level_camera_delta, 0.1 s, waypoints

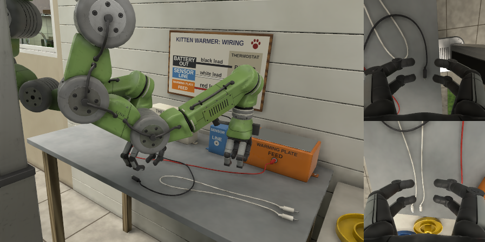R 186 365 750, 1 100 0, 42 -1 91, 35, tips 18 -25 131, 18 25 131, -18 25 130, -18 -25 130. L -95 397 765, 10 99 -9, -70 1 -71, 35, tips 18 25 131, 18 -25 131, -18 -25 130, -18 25 130. Base. Camera 466, 1 30 95, 100 -5 0

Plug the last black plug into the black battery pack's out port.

R500499501500499501499t500501501i500500500m500501500r500500500 L501507496499498499501t500500500i500500500m500500500r500501500 B500500500
